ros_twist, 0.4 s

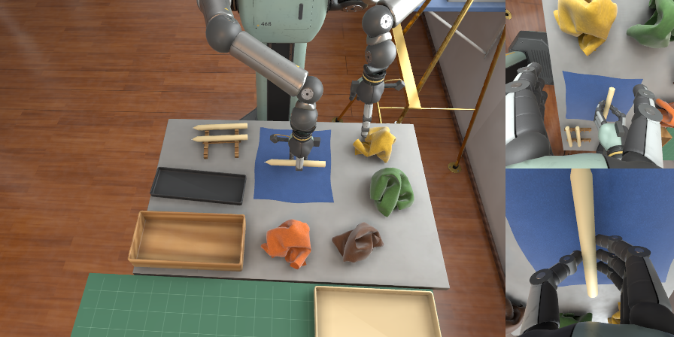R 569 66 827, -1 0 -100, -100 2 1, 16, tips 0 -18 144, 23 15 147, 0 16 146, -23 16 146. L 483 253 975, 1 0 -100, 100 0 1, 126, tips 0 76 145, 23 -74 147, 0 -74 147, -23 -74 147. Base. Camera 1269 -16 1870, -54 -6 -84, -5 100 -4

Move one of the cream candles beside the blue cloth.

right_twist: {linear: {x: 0.001, y: -0.001, z: -0.037}, angular: {x: 0.00, y: 0.00, z: 0.00}}
right_gripper: {position: 0.001}
right_thumb: {thumb_x: 0.000, thumb_y: 0.000, thumb_z: 0.000}
right_index: {index_x: 0.000, index_y: 0.000, index_z: 0.000}
right_middle: {middle_x: 0.000, middle_y: 0.000, middle_z: 0.000}
right_ring: {ring_x: 0.000, ring_y: -0.003, ring_z: 0.000}
left_twist: {linear: {x: 0.000, y: 0.000, z: 0.000}, angular: {x: 0.00, y: 0.00, z: 0.00}}
left_gripper: {position: 0.126}
left_thumb: {thumb_x: 0.000, thumb_y: 0.000, thumb_z: 0.000}
left_index: {index_x: 0.000, index_y: 0.000, index_z: 0.000}
left_middle: {middle_x: 0.000, middle_y: 0.000, middle_z: 0.000}
left_ring: {ring_x: 0.000, ring_y: 0.000, ring_z: 0.000}
cmd_vel: {linear: {x: 0.000, y: 0.000}, angular: {z: 0.000}}
